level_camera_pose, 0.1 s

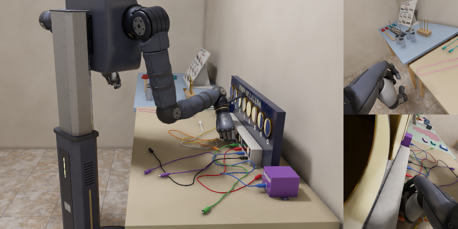R 280 545 1378, 31 95 4, -6 6 -100, 0, tips 13 37 105, 18 58 109, 6 45 62, -10 43 56, -22 42 51. L -271 419 1801, 34 94 -3, -9 0 -100, 9, tips 17 -30 106, 18 -65 108, 6 -43 74, -10 -40 66, -21 -39 60. Base. Camera 558, 1 30 96, 100 -2 0
R570636595531595504494506400000t500500500i500500500m500500500r500500500l500500500 L432605700534594497491500400009t500500500i500500500m500500500r500500500l500500500 B500500500

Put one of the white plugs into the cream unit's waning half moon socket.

R570636594531595505495507400000t508522485i506476481m500499501 L433605700534594497491500400009m500499500
